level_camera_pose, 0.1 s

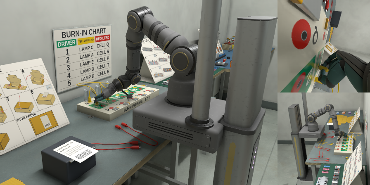R -195 450 1188, -79 58 20, -32 -11 -94, 0, tips 12 30 89, 15 48 92, 6 38 53. Base. Camera 499, 1 32 95, 100 -2 0
R451613547421558520468489406000t500500500i500500500m500500500 B500500500

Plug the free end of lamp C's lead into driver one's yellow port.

R451615547421558520468490406000t506517490i504482487m500500501
